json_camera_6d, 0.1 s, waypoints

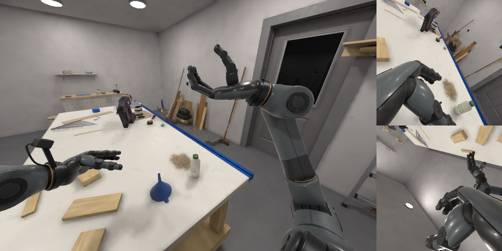R 45 -162 319, -58 -80 -17, -79 50 37, 58, tips 17 10 124, 27 84 125, 6 84 125, -16 84 121. L -244 119 427, 82 17 55, 53 12 -84, 91, tips 17 8 123, 28 -98 126, 6 -102 124, -18 -102 121. Camera 598, 0 -92 -40
{"right": {"position": [0.045, -0.162, 0.319], "rotation": [0.208, -0.344, 0.916, -0.788, 0.496, 0.365], "gripper": 0.058, "thumb": [0.017, 0.010, 0.124], "index": [0.027, 0.084, 0.125], "middle": [0.006, 0.084, 0.125], "ring": [-0.016, 0.084, 0.121]}, "left": {"position": [-0.244, 0.119, 0.427], "rotation": [0.213, -0.977, -0.009, 0.533, 0.124, -0.837], "gripper": 0.091, "thumb": [0.017, 0.008, 0.123], "index": [0.028, -0.098, 0.126], "middle": [0.006, -0.102, 0.124], "ring": [-0.018, -0.102, 0.121]}}

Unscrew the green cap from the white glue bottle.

{"right": {"position": [0.046, -0.172, 0.313], "rotation": [0.151, -0.265, 0.952, -0.841, 0.471, 0.265], "gripper": 0.058, "thumb": [0.017, 0.009, 0.124], "index": [0.027, 0.084, 0.125], "middle": [0.006, 0.084, 0.125], "ring": [-0.015, 0.084, 0.121]}, "left": {"position": [-0.231, 0.121, 0.436], "rotation": [0.177, -0.984, 0.021, 0.553, 0.082, -0.829], "gripper": 0.092, "thumb": [0.017, 0.008, 0.123], "index": [0.029, -0.102, 0.124], "middle": [0.006, -0.103, 0.126], "ring": [-0.018, -0.102, 0.121]}}
